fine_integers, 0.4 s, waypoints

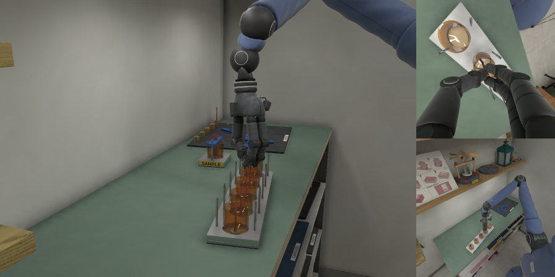R 505 -519 93, 4 18 -98, -9 98 18, 0, tips 0 -7 176, 15 7 178, -15 7 177. Base. Camera 1081 323 415, -46 -85 -25, -88 47 0
50548,-51854,9343,-1348,30733,2783,0,0,-723,17560,1517,726,17821,-1517,704,17748,0,0,0

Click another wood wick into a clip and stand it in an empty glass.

50573,-51816,9190,-1360,30734,2797,176,0,-1197,17540,1517,1150,17730,-1517,1143,17744,1,-5,-2
